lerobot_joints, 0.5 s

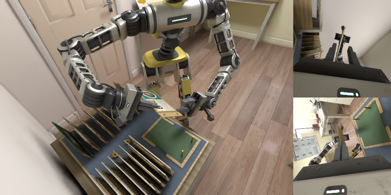R joints 75 70 -79 90 -38 69 -3, 457 -245 227, 6 85 -52, 19 -52 -83, 2. L joints 32 15 -70 75 16 44 -67, 431 -116 152, 27 -84 47, -14 45 88, 36. Torso joints 387. Base. Camera 804 -340 642, -69 14 -71, 28 96 -7
{"right_j1.pos": 74.7, "right_j2.pos": 70.3, "right_j3.pos": -78.5, "right_j4.pos": 89.6, "right_j5.pos": -37.6, "right_j6.pos": 68.8, "right_j7.pos": -3.5, "right_grip.pos": 2, "left_j1.pos": 32.1, "left_j2.pos": 15.1, "left_j3.pos": -69.5, "left_j4.pos": 75.3, "left_j5.pos": 15.6, "left_j6.pos": 44.0, "left_j7.pos": -66.8, "left_grip.pos": 33, "t1.pos": 386.5, "forward.pos": 0.0, "left.pos": 0.0, "turn_left.pos": 0.0}

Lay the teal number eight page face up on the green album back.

{"right_j1.pos": 71.6, "right_j2.pos": 67.5, "right_j3.pos": -78.2, "right_j4.pos": 86.8, "right_j5.pos": -33.1, "right_j6.pos": 66.6, "right_j7.pos": -4.8, "right_grip.pos": 0, "left_j1.pos": 32.1, "left_j2.pos": 15.1, "left_j3.pos": -69.5, "left_j4.pos": 75.3, "left_j5.pos": 15.6, "left_j6.pos": 44.1, "left_j7.pos": -66.8, "left_grip.pos": 33, "t1.pos": 386.6, "forward.pos": 0.0, "left.pos": 0.0, "turn_left.pos": 0.0}
